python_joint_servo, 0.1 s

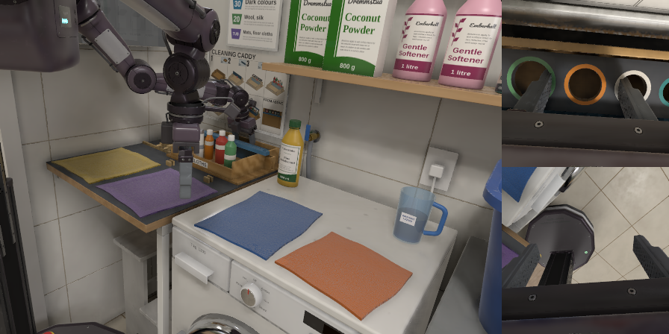R joints 95 56 -111 121 -74 -6 153, 384 -222 1045, 0 0 -100, 0 -100 0, 110. L joints 34 17 8 47 -5 -67 30, 637 459 910, 23 19 -95, 64 -77 0, 73. Torso joints 901. Base. Camera 367 -879 1321, 21 91 -35, 98 -19 8
right.servo_j([1.653, 0.986, -1.934, 2.105, -1.291, -0.109, 2.666])
right.gripper.move(0.110)
left.servo_j([0.590, 0.297, 0.145, 0.816, -0.095, -1.168, 0.521])
left.gripper.move(0.073)
torso.move(0.901)
base.move(0.000, 0.000, 0.000)

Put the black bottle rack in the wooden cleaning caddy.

right.servo_j([1.653, 0.982, -1.934, 2.100, -1.291, -0.107, 2.666])
left.servo_j([0.605, 0.298, 0.140, 0.778, -0.093, -1.152, 0.519])
left.gripper.move(0.067)
